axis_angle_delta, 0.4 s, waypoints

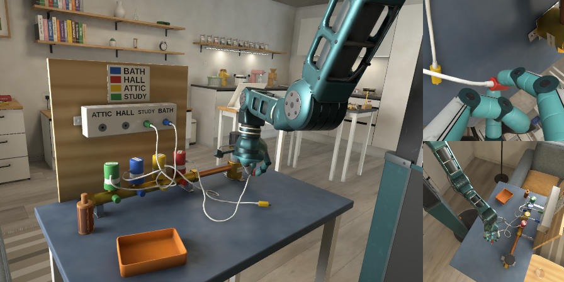R 59 -456 80, -33 -43 -84, -51 -67 54, 22, tips 0 30 107, 12 7 150, -12 7 150. Base. Camera 388 324 395, -23 -94 -25, -97 22 6

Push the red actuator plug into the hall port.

position: 14.1 3.3 5.5; rotation: -0.12 -0.01 0.99 23.1; gripper: 0.7; thumb: 0.0 0.0 0.1; index: -2.1 -1.3 -1.4; middle: 2.0 -1.2 -1.4
